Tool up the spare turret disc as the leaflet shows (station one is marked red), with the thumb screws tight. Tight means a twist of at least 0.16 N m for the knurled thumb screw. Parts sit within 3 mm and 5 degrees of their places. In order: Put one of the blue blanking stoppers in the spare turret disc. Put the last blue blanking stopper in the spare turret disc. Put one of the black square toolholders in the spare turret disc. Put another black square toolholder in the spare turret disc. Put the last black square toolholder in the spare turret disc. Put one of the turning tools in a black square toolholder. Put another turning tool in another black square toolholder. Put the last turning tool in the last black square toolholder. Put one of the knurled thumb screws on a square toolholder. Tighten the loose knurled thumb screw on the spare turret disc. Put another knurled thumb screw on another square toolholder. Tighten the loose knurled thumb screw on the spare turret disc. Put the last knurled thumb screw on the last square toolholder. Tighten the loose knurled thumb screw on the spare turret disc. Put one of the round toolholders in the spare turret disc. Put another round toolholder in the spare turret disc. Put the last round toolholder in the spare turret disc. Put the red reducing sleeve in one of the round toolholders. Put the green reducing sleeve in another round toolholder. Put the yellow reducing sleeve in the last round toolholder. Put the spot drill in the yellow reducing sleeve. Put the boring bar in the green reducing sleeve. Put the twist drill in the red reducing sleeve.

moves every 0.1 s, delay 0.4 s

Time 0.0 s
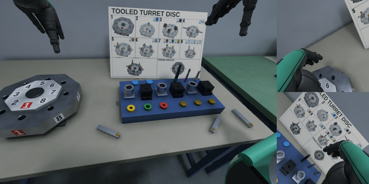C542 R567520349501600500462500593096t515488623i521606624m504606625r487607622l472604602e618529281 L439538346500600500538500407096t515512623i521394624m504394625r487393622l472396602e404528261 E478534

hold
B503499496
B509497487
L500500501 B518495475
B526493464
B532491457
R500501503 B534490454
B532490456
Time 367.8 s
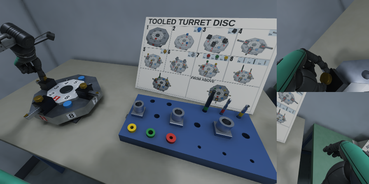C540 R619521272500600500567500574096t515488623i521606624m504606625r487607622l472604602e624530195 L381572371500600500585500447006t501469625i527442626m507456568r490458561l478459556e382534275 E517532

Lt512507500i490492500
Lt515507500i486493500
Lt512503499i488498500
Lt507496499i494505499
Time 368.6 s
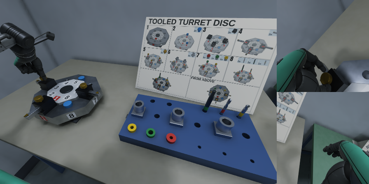C540 R619521272500600500567500574096t515488623i521606624m504606625r487607622l472604602e625530195 L381573371500600500585500447017t514476625i515434626m507456568r490458561l478459556e382534275 E517532

Lt498486497
Lt497485497i504512496
Lt497484497i504513496
Lt497483497i504514496
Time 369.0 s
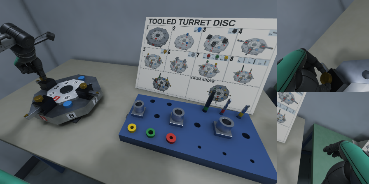C540 R619521272500600500567500574096t515488623i521606624m504606625r487607622l472604602e624530195 L381573371500600500585500447013t513474625i516437625m507456568r490458561l478459556e382534275 E517532

Lt499483498i503514497
Lt500483498
Lt502483498i499513496
Lt497497500i504501500
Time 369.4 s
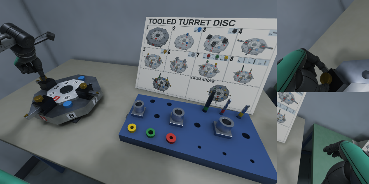C540 R619521272500600500567500574096t515488623i521606624m504606625r487607622l472604602e624530195 L381573371500600500585500447010t507472625i522439625m507456568r490458561l478459556e382534275 E517532

Lt496500500i505498500
Lt497501500i504497500
Lt501504500i499494500
Lt508507500i492493500
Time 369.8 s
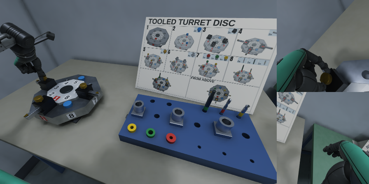C540 R619521272500600500567500574096t515488623i521606624m504606625r487607622l472604602e624530195 L381572371500600500585500447005t501469625i528442626m507456568r490458561l478459556e382534275 E517532

Lt514508500i487493500
Lt514506499i487495499
Lt509499499i492502499
L500500500t504491498i497509498
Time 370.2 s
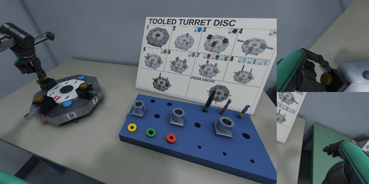C540 R619521272500600500567500574096t515488623i521606624m504606625r487607622l472604602e625530195 L381573371500600500585500447011t501472625i528436626m507456568r490458561l478459556e382534275 E517532

Lt502486498i500514498
Lt499486497i502513497
hold
Lt498486497i503512496
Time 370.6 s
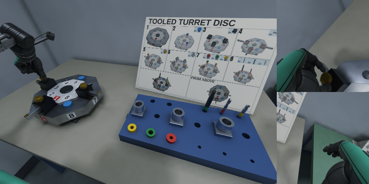C540 R619521272500600500567500574096t515488623i521606624m504606625r487607622l472604602e625530195 L381573371500600500585500447015t514475624i516436625m507456568r490458561l478459556e382534275 E517532

Lt498486497i504512496
Lt497485497i505513496
Lt497484498i504513497
Lt498483498i503513497
